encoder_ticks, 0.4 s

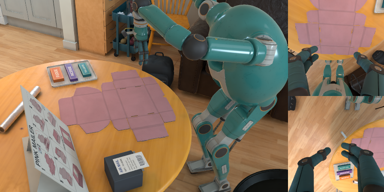R joints 49 110 -13 104 -64 92 110, 417 -427 241, 1 11 -99, -5 99 11, 26, tips 0 -22 145, 12 21 147, -12 21 147. L joints 122 36 -67 77 -81 103 -21, 525 -5 255, 0 0 -100, 0 -100 0, 92, tips 0 55 145, 12 -54 147, -12 -54 147. Torso joints 402. Base. Camera 892 1186 970, -25 -76 -60, -96 29 4
2601,3299,1900,3228,1318,3098,3302,26,0,-22,145,12,21,147,-12,21,147,3439,2457,1289,2920,1127,3217,1814,92,0,55,145,12,-54,147,-12,-54,147,402,0,0,2048

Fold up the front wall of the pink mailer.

2779,3142,1723,3301,1214,3076,3325,27,0,-23,145,12,22,147,-12,22,147,3441,2457,1290,2920,1127,3218,1814,92,0,56,145,12,-54,147,-12,-54,147,401,0,0,2048
